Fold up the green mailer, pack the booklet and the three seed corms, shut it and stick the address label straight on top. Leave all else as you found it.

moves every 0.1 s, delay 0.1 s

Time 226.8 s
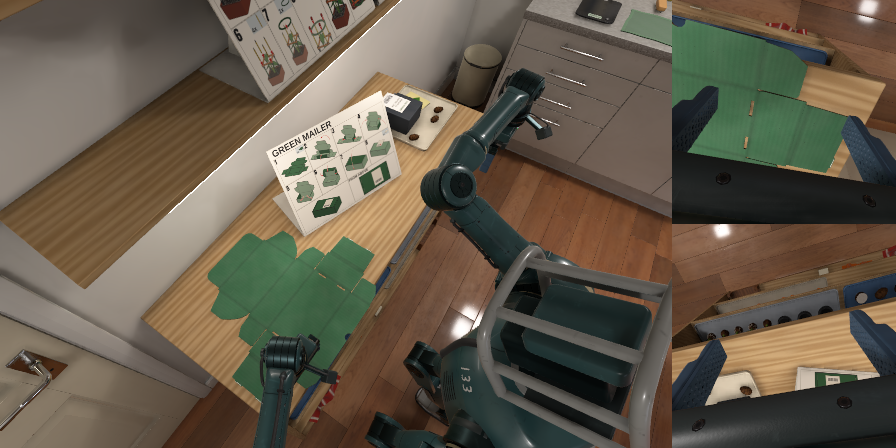C557 R604685421505600502441504420110e554645363 L478730294504600506444508418110e474673216

R522495501502505494500e499514513
R523494501502505492500e499515514
R524492500503505491500e499518515
R525490499503505491500e500518516
R526488497503505490500e501520516
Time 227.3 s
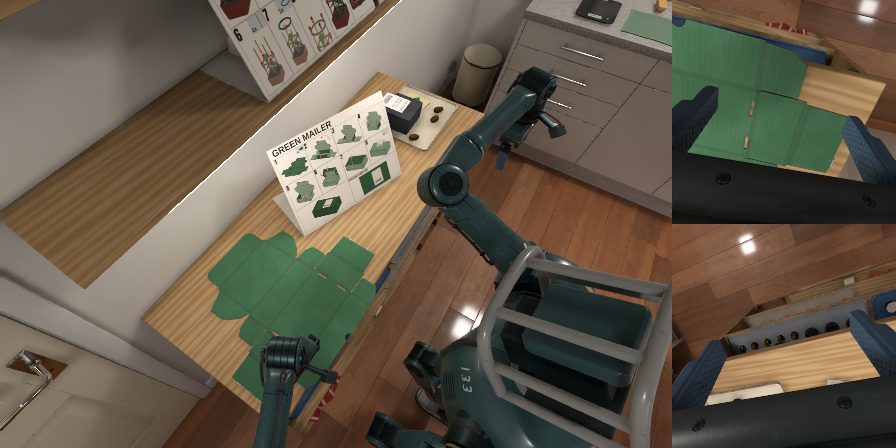C557 R616682421517598505435515425110e554653370 L478730294504600506444508418110e474673216

R526486496503505488500e502522517
R525483495504505487500e503523517
R524480494504505486500e504525518
R522477493504505484500e506528519
R519474492504504482500e507529518
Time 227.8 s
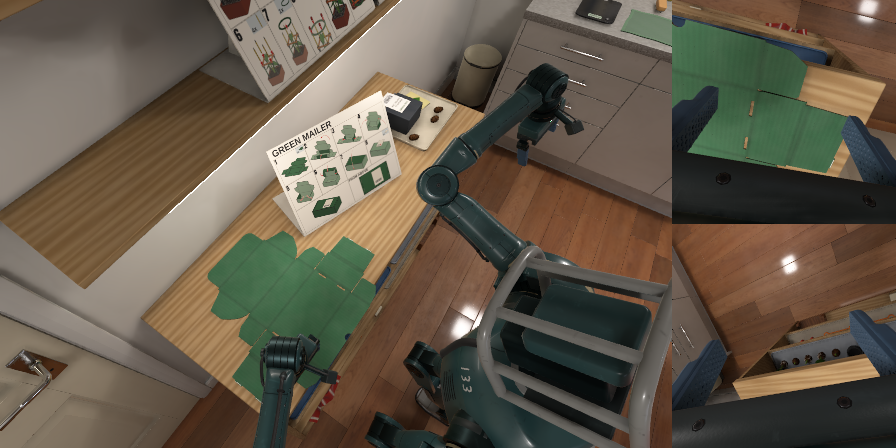C557 R630673418541591509435536434110e556667381 L478730294504600506444508418110e474673216

R516471491504504481500e508530517
R511468490503504479500e510531517
R506466490503503478500e512534517
R499465490503502476500e514535516
R492465490502501475500e518536516
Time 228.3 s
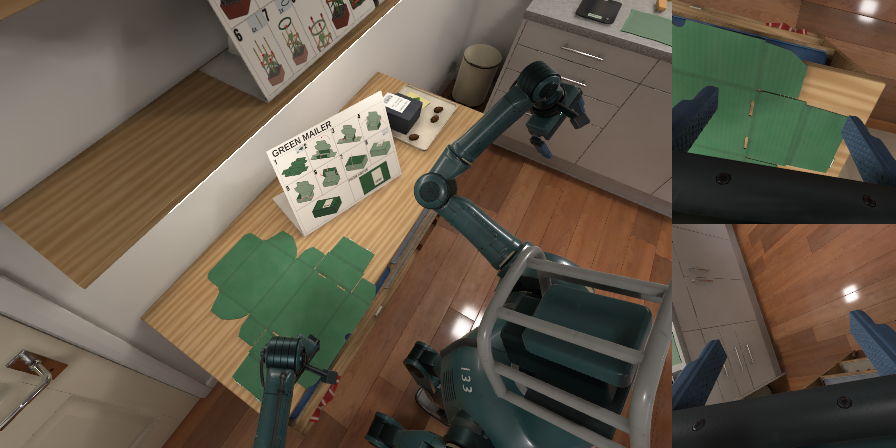C557 R636658414569572511447560440110e560680388 L478730294504600506444508418110e474673216

R484465490501501473500e519536514
R476466491500500471500e522536513
R467469492499500470500e523536511
R459474494498499468500e525535509
R452481495497499467500e527535507
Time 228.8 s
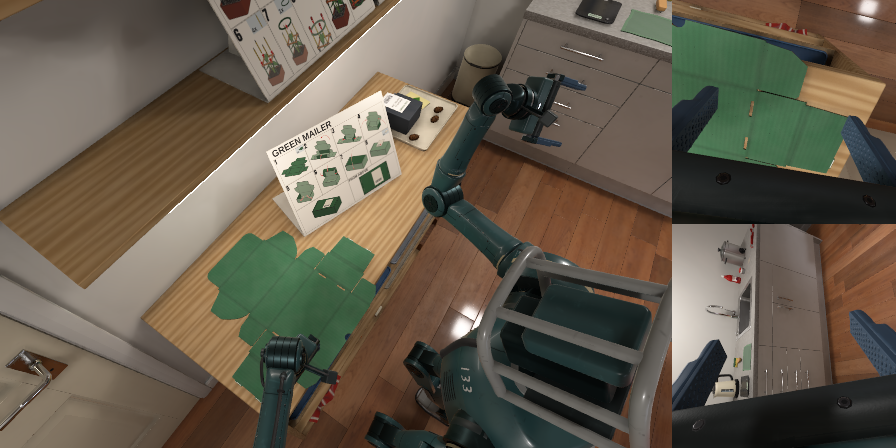C557 R626640409595530512482579442110e570698395 L478731294504600506444508418110e474673216

R445488497496498466500e530533506
R439497498494498464500e534531505
R435507500493498463500e536529504
R432516502493497462500e537525503
R432523503494496462500e535520502
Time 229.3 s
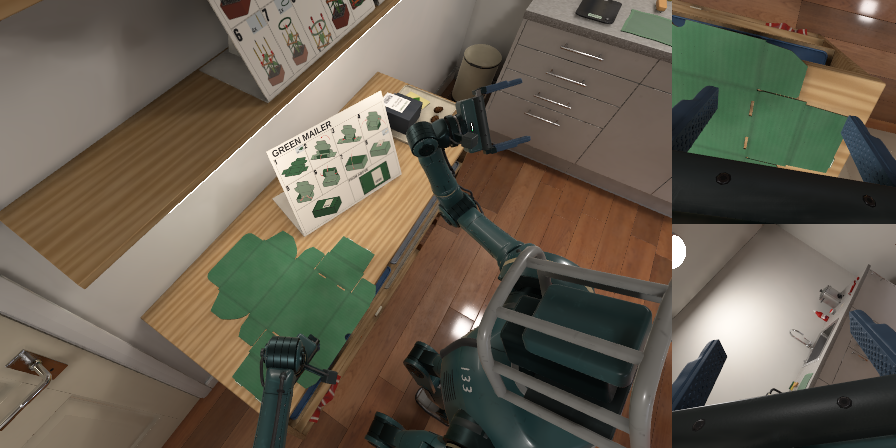C557 R596636408594469516534568435110e586715398 L478731294504600506444508418110e474673216

R432529503494494463500e533514502
R433532505494491463500e529507502
R433533506495487464500e525501503
R433534507496483465500e521496505
R431534507497478465500e518491507
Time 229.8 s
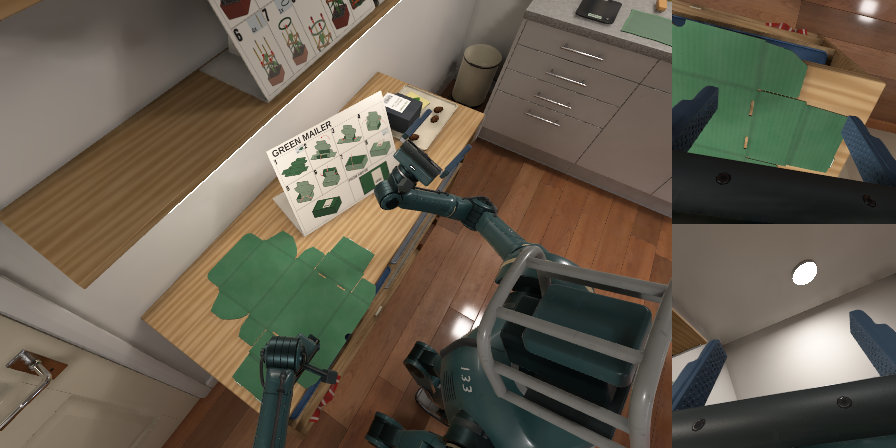C557 R560651410551420532575523439110e602722399 L478730294504600506444508418110e474673216

R429533504500469466500e518486508
R435525496503459472500e519484508
R449513486504453480500e519487506
R463501478503452487500e518490504
R472493472503454490500e516491503
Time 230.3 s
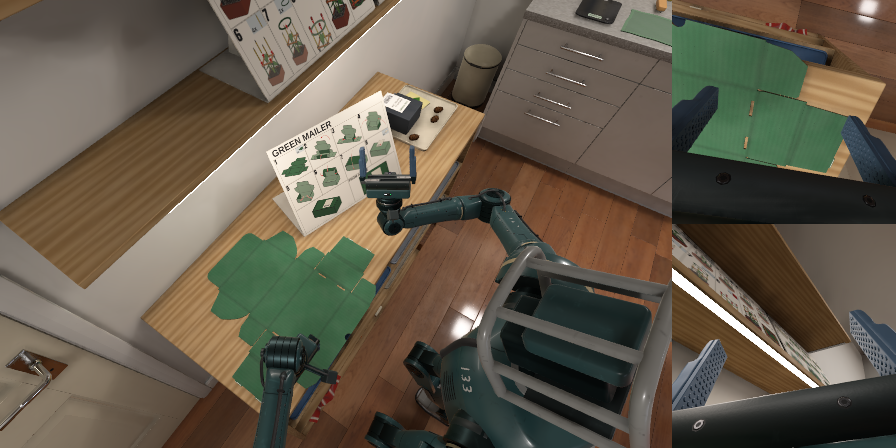C557 R527666409481409538597477492110e611716402 L478731294504600506444508418110e474673216

R477490468502456491500e514492502
R479490465501457489500e513493502
R479493462500459486500e512493502
R477497460499462481500e509493502
R475504459500468477500e505492502
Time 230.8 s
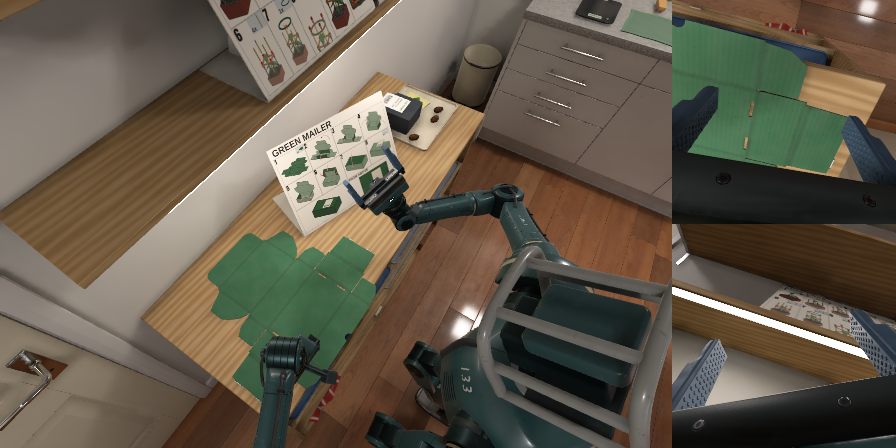C557 R515664392445417506569459560110e618712403 L478731294504600506444508418110e474673216

R472511461501475475500e502492503
R471518464504483474500e495491503
R469524465508488474500e490493503
R470529466512492474500e485492503
R472533466515494475500e483490504
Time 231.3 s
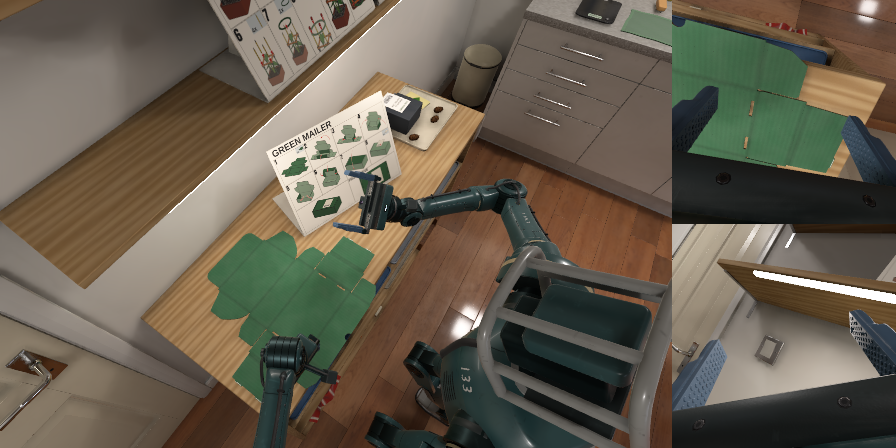C557 R500672373418449476516438577110e618709405 L478731294504600506444507418110e474673216

R476535466519494477500
R480537466523493478500
R485539468525493480500
R492540470526491481500
R497539473526490482500
